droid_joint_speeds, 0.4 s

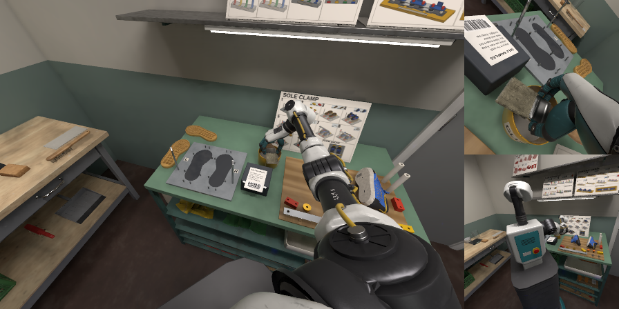R joints 40 44 53 69 -93 -78, 487 -509 86, 0 0 -100, 54 84 0, 45, tips 15 16 124, 24 76 125, 6 76 126, -10 40 59, -21 40 53. Torso joints 415. Base. Head -30 45. Camera 66 -47 670, 61 -35 -71, -50 -87 0

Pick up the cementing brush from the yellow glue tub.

[0.00, 0.00, 0.02, 0.01, -0.01, 0.02, 0.68, 0.000, 0.000, 0.000, 0.000, 0.000, 0.000, 0.000, 0.000, 0.000, -0.002, 0.002, -0.001, -0.001, 0.002, -0.004, 0.000, 0.000, 0.000, 0.000, 0.00, 0.00]
